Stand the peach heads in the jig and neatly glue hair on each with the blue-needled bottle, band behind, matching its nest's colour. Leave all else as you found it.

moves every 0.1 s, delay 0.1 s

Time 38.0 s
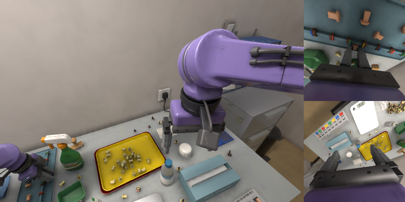C537 R519580306500600500400500493094e597531275 L386668330526595514453500588020e364582246

hold
hold
hold
L500500500500500500497
L500500500500500500505
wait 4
L500495500
L500490500
L500483500
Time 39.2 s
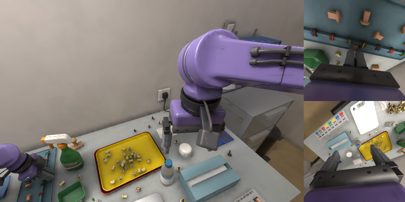C537 R519580306500600500400500493094e597531275 L386667330526596514453500588009e364582246

L500478499
L500473500
L500468500
L500456500
L500444500
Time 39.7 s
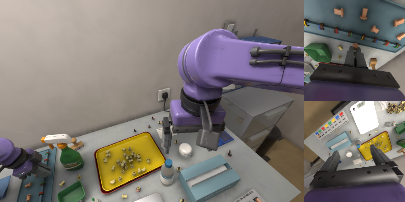C537 R519580306500600500400500493094e597531275 L386658330526595514453500588009e364581242

L501433500
L501428500
L500427500
L500427500
L500426500
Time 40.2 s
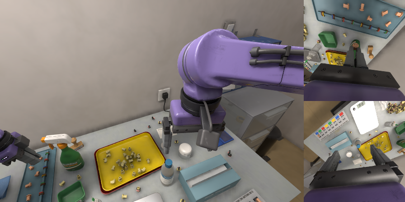C537 R519580306500600500400500493094e597531275 L386632330526595514453500588009e363580239

L500428500
L500438500
L501452500
L501471500
hold
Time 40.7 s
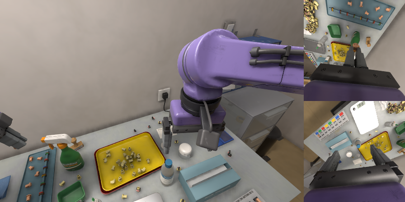C537 R519580306500600500400500493094e597531275 L386607330526595514453500588009e364575241

hold
hold
hold
hold
B499500496
B497500488
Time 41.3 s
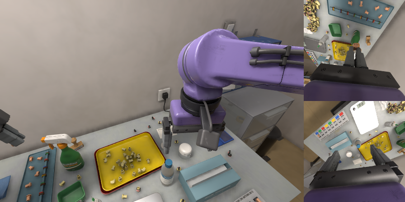C537 R519580306500600500400500493094e597531275 L386605330527595513453501588009e364574241

B495500478
B493500469
R502500499 L502499500500500501500 B491500461
B489500453
B488501445
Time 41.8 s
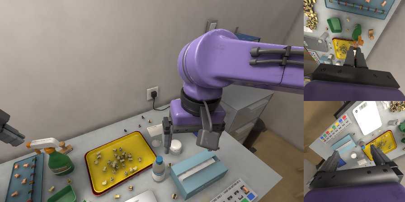C537 R519580306500600500400500493094e596531277 L386605330526596513453501588009e364574240

B486501438
B485501432
L501500500 B483501427
B482501421
L501500500 B481502417
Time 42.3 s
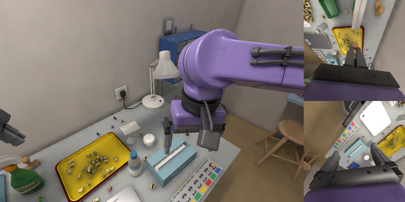C537 R519580306500600500400500493094e596531278 L386605330526596513453500588009e364573239

R501499499 L501499500 B481502414
B480502412
R501500500 B480502412
B479502411
B480502412
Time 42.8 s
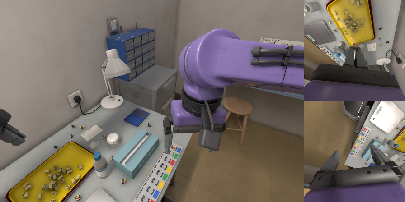C537 R520580306500600500400500493094e595531278 L386605330526596513453500588009e364573238

L500500500 B480502414
B481502416
B482502420
B483502424
B484502430
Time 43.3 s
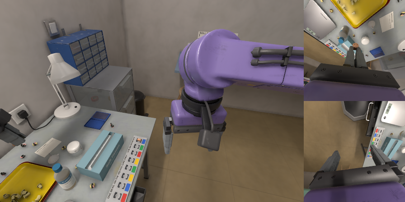C537 R520580306500600500400500493094e596531278 L386605330526596513453500588009e364573239

L499500499 B485501435
B487501442
R499500500 B489501449
B491501456
L499500500 B492501465
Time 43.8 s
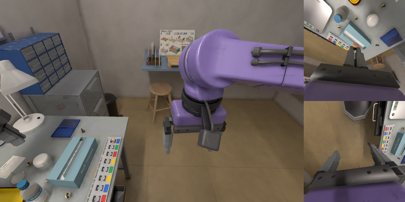C537 R520580306500600500400500493094e596531276 L386605330526596513453500588009e364573240

B494501474
R499500500 B496501483
L498500499
R498500501
hold
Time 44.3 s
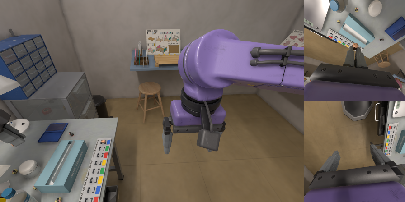C537 R519580306500600500400500493094e597531275 L386605330526596514453500588009e364573242

hold
hold
hold
L508506502500490500500 B500500500
L517515505500478500500
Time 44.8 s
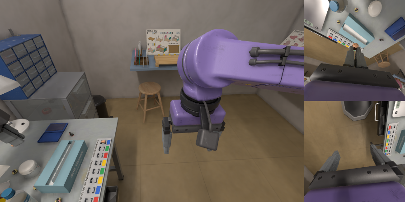C537 R519580306500600500400500493094e597531275 L386605330526596514453500588009e364574242

L532528510500460500500
L544537514501445500500
L551544517501434500500
L552547520502429500500
L550549523502427500500
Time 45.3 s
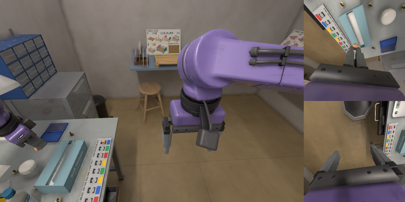C537 R519580306500600500400500493094e597531275 L399617335512596525411500545009e364575241

L547549526502427500500e523466560
L543549530501427500500
L539549534502427500500
L535547539502427500500e564472587
L532546542502427500500e574485584
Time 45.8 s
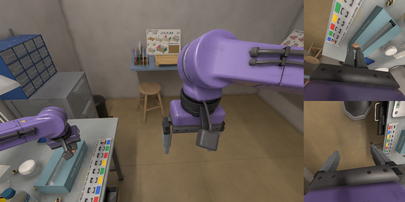C537 R519580306500600500400500493094e597531275 L416636345485596524413499450009e374562264

L529551545502428500500e580505580
L528555546502431500500e581524571
L524551540501441501500e572534556
L520541532501454500500e557537540
L513525520501472500500
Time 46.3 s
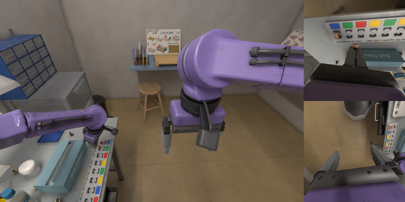C537 R519580306500600500400500493094e597531274 L426656362470595503487499401009e403563294

hold
L503504503501495500500
hold
hold
hold
L500504500
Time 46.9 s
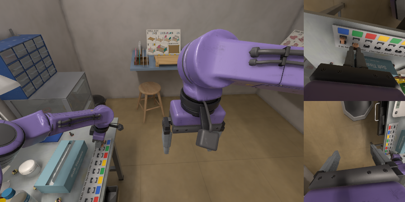C537 R519580306500600500400500493094e597531275 L429661366470595498505500400009e412570300

L499507499
L499509499
L499509499
L500509500
L500508500
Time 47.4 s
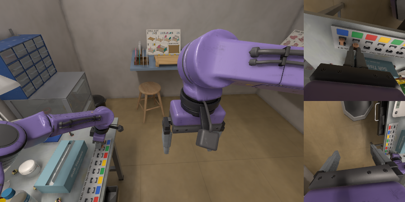C537 R519580306500600500400500493094e597531275 L429663365470595498505500400009e413571300

L500506500
L500504500
hold
hold
hold
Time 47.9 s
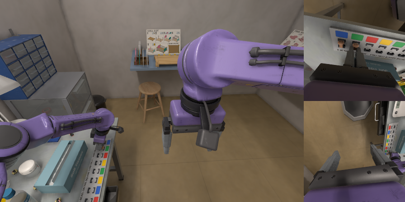C537 R519580306500600500400500493094e597531275 L429665365470595498505500400009e413572300

L500500500500500501511
hold
hold
hold
L500499500
L500491500
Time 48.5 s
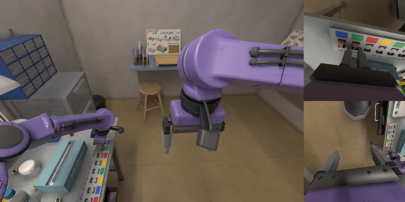C537 R519580306500600500400500493094e597531275 L429666366469595498505500400020e414572301

L500484500
L500484499
L500489499
L500496499
hold
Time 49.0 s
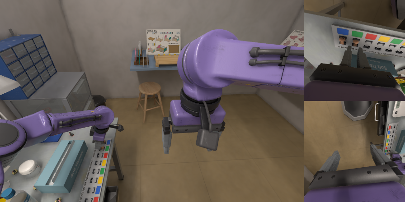C537 R519580306500600500400500493094e597531275 L429661365469595498505500400020e413569300

hold
hold
Le507494501
Le516486502
Le525479502
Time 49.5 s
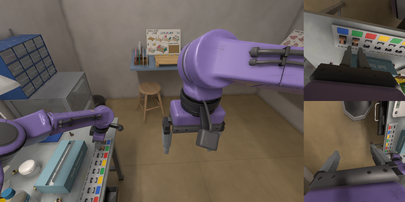C537 R519580306500600500400500493094e597531275 L429661365469595498505500400020e413569300

Le531477502
Le533479501
Le535481500
Le536485500
hold
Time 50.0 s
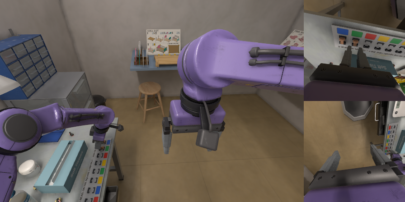C537 R519580306500600500400500493094e597531275 L429661365469595498505500400020e424561301

hold
hold
hold
hold
hold
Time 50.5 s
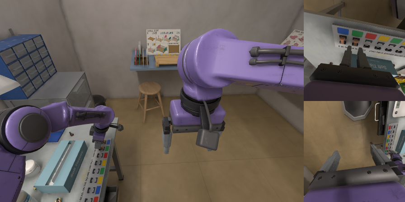C537 R519580306500600500400500493094e597531275 L429661365469595499505500400020e431558301

L506499491500508500500
L514497482500518499500
L525495466500535499500
L535493453500548500500
L543491443500557500500
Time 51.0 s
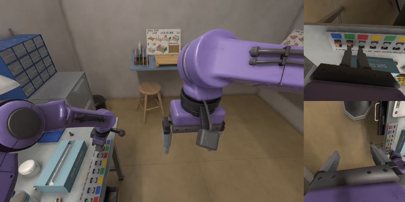C537 R519580306500600500400500493094e597531274 L433660359470595505484500401020e431553298

L547490438500561500500e509451468
L548490436499562500500e507457468
L549490435499563500500e506462468
L549486436499562500500e504465467
L543482443499555500500
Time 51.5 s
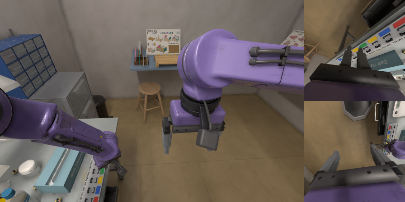C537 R519580306500600500400500493094e597531275 L451656336483595526417500445020e435534286

L519478474499524500500
L491478511499489499500
L467481543499458499500e481508508
L455485558499443499500e486517518
L452489562499438500500e493523524
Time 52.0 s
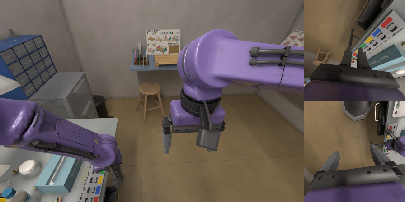C537 R519580306500600500400500493094e597531275 L453648334486595527412500453020e432527279

L452490562499437500500e500528528
L453490561500437500500e504534531
L455491560500439500500e505540532
L462493551501448501500e505540529
L471495540501460501500e504535523
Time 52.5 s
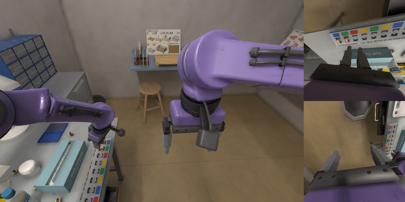C537 R519580306500600500400500493094e597531275 L435645357471596506477499403020e430538290

L483496524501475501500e503523515
Le502512508
hold
hold
hold
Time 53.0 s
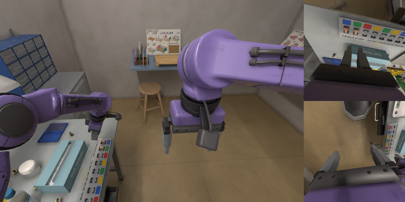C537 R519580306500600500400500493094e597531275 L429643365470595498506500400020e431548296

hold
B500500502
B502500508
B504500517
B506500526
L498501501 B508500535
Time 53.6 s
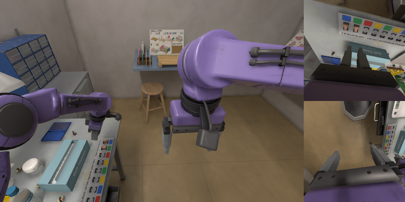C537 R519580306500600500400500493094e597531274 L429643366470595498506500400020e432548296

L498501500 B510500544
R499500500 B512501552
L498501499 B513501559
R498500500 B515501565
B516501570
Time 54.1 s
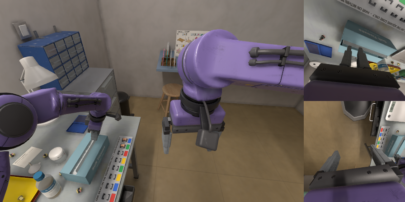C537 R519580306500600500400500493094e598531272 L428644365470595498506500400020e433548297

B517501576
L499500500 B518501581
B520502585
B520502588
L499500500 B520502589
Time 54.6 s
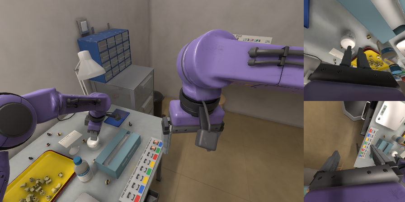C537 R519580306500600500400500493094e598531271 L428644365470595498506500400020e434548297

R499500500 B520502588
B521502588
B520502587
B519502585
B518502582
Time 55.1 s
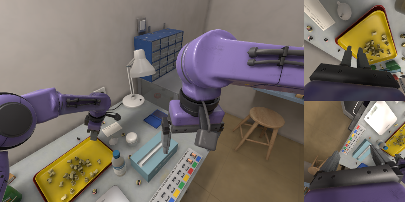C537 R519581306500600500400500493094e598531271 L428644365470595498506500400020e433547296

B518502578
B517502572
B515501566
B513501560
L501499500 B512501554
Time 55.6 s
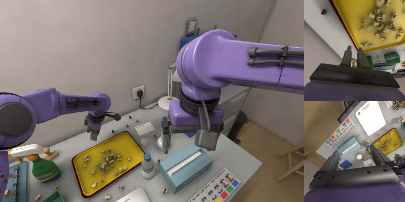C537 R519581306500600500400500493094e598531272 L428644365470595498506500400020e433547296

R501499499 B511501547
B508501537
L501500500 B506501529
R502500499 B504501520
L502499499 B502501511
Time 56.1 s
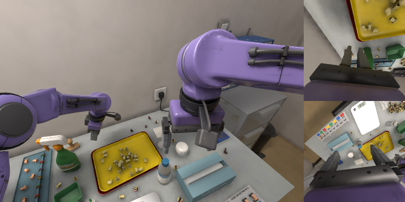C537 R519580306500600500400500493094e597531273 L428644365470595498506500400020e432548296

L502499500
hold
hold
L500500500
hold
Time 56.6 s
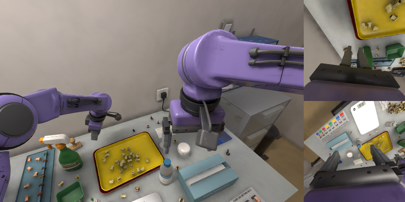C537 R519581306500600500400500493094e597531275 L429643365470595498506500400020e431548296

hold
hold
L500498498 B500500500
L500491492
L499481484500503500500
L498467475500520498500
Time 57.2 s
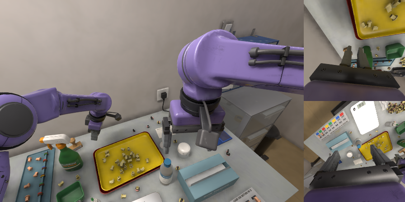C537 R519581306500600500400500493094e597531275 L429643365470595498506500400020e431547295

L498457468499540497500e467451457
L499457464498558496500e449454449
L501462464497568495500e436467447
L501469465497572495500e428483448
L501472467496573496500e424499450
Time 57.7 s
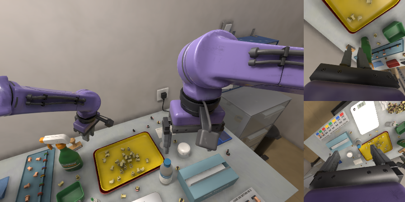C537 R519581306500600500400500493094e597531275 L428629354476596511457500410020e419531281

L500477467496574497500e423514454
L499482467495574498500e427526459
L497489466494574499500e434536465
L495495467494573500500e443541470
L494503467494573500500e452544476
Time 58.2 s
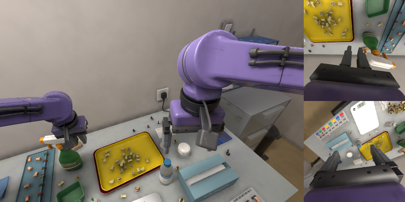C537 R519581306500600500400500493094e597531275 L428620340497598520401500486020e390535263

L492509468494574501500e460544481
L489514469495574502500e468541485
L487515470496573504500e474537487
L485514472497573504500e480533489
L483513473498573505500e483530489
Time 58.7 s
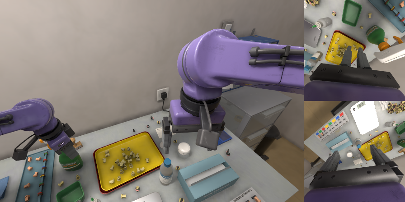C537 R519580306500600500400500493094e597531275 L425623328510599509434500575020e374551254

L481513475498573505500e486528489
L479512477500573506500
L477512479501573505500
L475511481502573505500
L471513482502571505500
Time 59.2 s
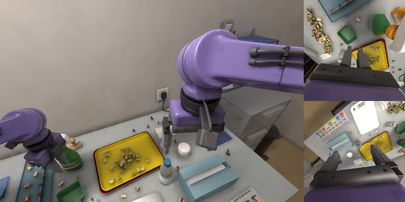C537 R519580306500600500400500493094e597531275 L417628318506600499527499596020e368563249

L466515482503566504500
L453520481502547503500
L441528480501527502500
L437542482500511501500
L440556486e503551463
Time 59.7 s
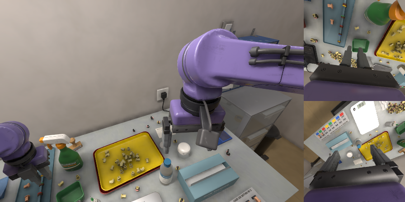C537 R519580306500600500400500493094e597531275 L402634311501600500587499549020e363580236

L444566489e505536470
L447568492e506528478
L454559493e505520484
L464546495
L478528497
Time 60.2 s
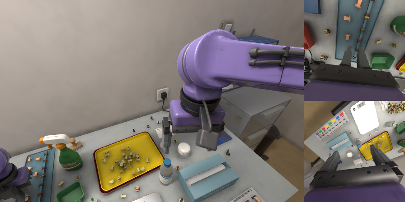C537 R519581306500600500400500493094e597531275 L380658306501600499589500546020e365596224

L488514499
hold
L499501500
hold
hold
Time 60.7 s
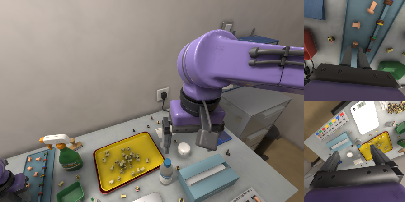C537 R519581306500600500400500493094e597531275 L375665306500600500589500546020e365598223

L500503500
L500507501
L500510500500499500500
L500510501
L500508500
L500505500
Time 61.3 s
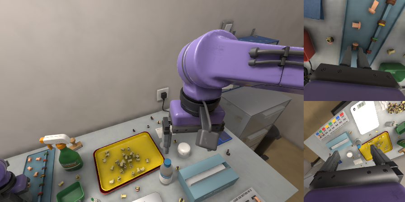C537 R519581306500600500400500493094e597531275 L375667306500600500588500547020e365597224

hold
hold
hold
L500500500500500500488
hold
hold
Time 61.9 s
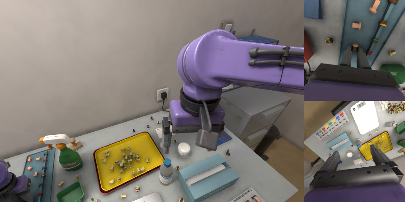C537 R519581306500600500400500493094e597531275 L375668306500600500588500547020e365597224

hold
hold
L500500500500500500497
L500500500500500500505
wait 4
L500495500
L500490500
L500483500
L502479500500499500500
L508478499500491500500
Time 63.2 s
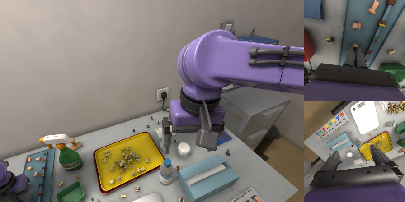C537 R519581306500600500400500493094e597531275 L375666306500600500588500547009e365597224

L518478499500479500500
L532475500500461500500
L545471500500445500500
L553468501500434500500
L556468502500429500500
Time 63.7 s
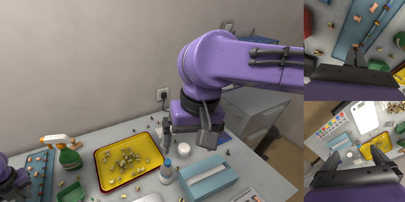C537 R519581306500600500400500493094e597531275 L383657306500600500568500573009e365595224

L555468504500428500500
L553468507500427499500
L550468510500427499500
L547468513500427499500
L543467518500427499500
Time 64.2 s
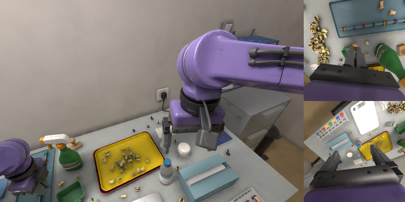C537 R519581306500600500400500493094e597531275 L403644308499600500479499598009e363584234

L540467522500427499500
L536467527500426499500
L532468531500426500500
L527477535500426500500
L523487539501427500500
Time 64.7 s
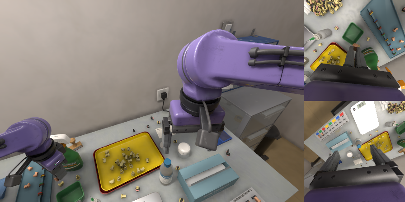C537 R519581306500600500400500493094e597531275 L419632316500600499407500536009e368565251

L520495544501427500500e535460539
L516498548501427500500e538466540
L513499552501427500500e541472540
L510498554501427500500e543476538
L508498557502427500500e546481538
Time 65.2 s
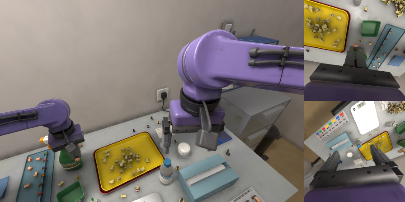C537 R519581306500600500400500493094e597531275 L427628333500600499418499443009e382548267

L506498557502428501500e547487537
L505498550502439501500e541493532
L503498540501452500500
L501498525501471500500
L499499513501485500500
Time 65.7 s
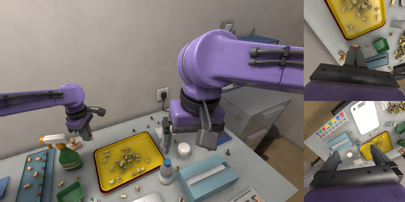C537 R519580306500600500400500493094e597531274 L430628352500600499493499400009e399543280

hold
L500500501501498500500
L500500501
hold
hold
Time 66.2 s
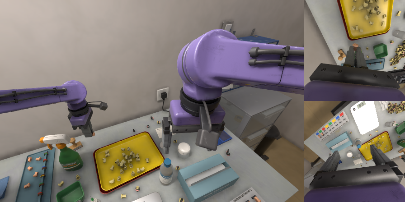C537 R519580306500600500400500493094e597531275 L430628356500600500507500400009e401543282

B500500498
B498500493
B496500484
B494500474
B492500465
R502500499 L502499500 B490500457
